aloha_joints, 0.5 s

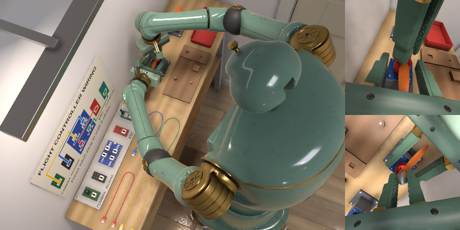R joints 61 14 -59 68 92 -118 -77, 538 -111 103, -1 0 -100, 34 94 -1, 17. L joints 40 1 -44 54 106 -48 -68, 537 -107 72, 25 -90 -35, -96 -26 0, 46. Torso joints 398. Base. Camera -36 372 1427, 27 -23 -94, -79 -61 -7
[0.696, 0.018, -0.772, 0.937, 1.853, -0.829, -1.181, 0.41, 1.067, 0.242, -1.029, 1.188, 1.609, -2.064, -1.347, 0.15, 0.398, 0.000, 0.000, 0.000]

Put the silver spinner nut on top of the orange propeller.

[0.696, 0.017, -0.771, 0.934, 1.855, -0.830, -1.182, 0.18, 1.065, 0.240, -1.029, 1.182, 1.603, -2.058, -1.354, 0.09, 0.398, 0.000, 0.000, 0.000]
